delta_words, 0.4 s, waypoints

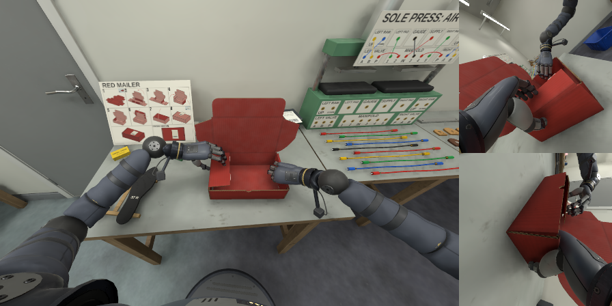R 201 519 380, 5 71 71, -100 0 7, 8, tips 13 33 125, 21 54 125, 4 58 124, -13 56 122, -28 55 109. L -54 460 382, 50 85 17, -86 51 0, 56, tips 15 -11 125, 21 -82 126, 4 -82 125, -13 -82 121, -28 -85 110. Base. Head 6 46. Camera 544, 0 72 70, 100 0 0

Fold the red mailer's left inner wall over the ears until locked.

R right 3 down 9 away 1 tipaway 1 close 8t502507498i500499500m500500500r501498499l499500500 L right 5 down 13 away 1 tipaway 6 ccw 3 tipleft 15 close 19t500492499i500503499m500502500r500505500l501505500 B500500500
